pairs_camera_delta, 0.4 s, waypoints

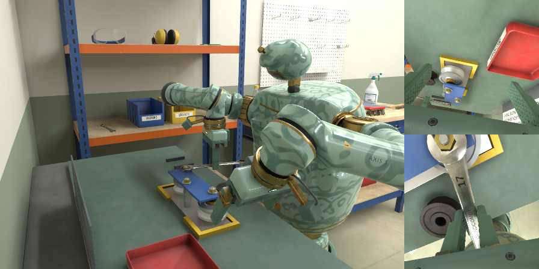R 39 95 952, 1 96 27, -25 -26 93, 17. L 79 143 569, -24 67 70, -90 12 -43, 110. Base. Camera 446, 0 -97 -26

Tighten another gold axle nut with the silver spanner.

R: position x=+0 y=+8 z=-29 rotation rx=-0.4 ry=+17.1 rz=+4.7 grip=-17 | L: position x=+0 y=+0 z=-1 | base forward=+0 left=+0 turn_left=+0.0
